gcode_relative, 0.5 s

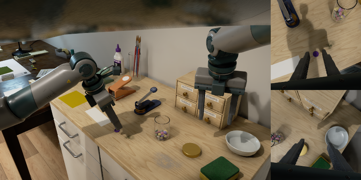R 748 -64 958, 17 4 -98, 41 -91 3, 73. L 566 218 880, 32 -9 -94, -27 -96 0, 39. Camera 190 -324 1371, 58 66 -48, 74 -67 -3

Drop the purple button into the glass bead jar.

T1 G91 G1 X0.0 Y0.1 Z0.0
T2 G91 G1 X8.5 Y1.1 Z-22.6
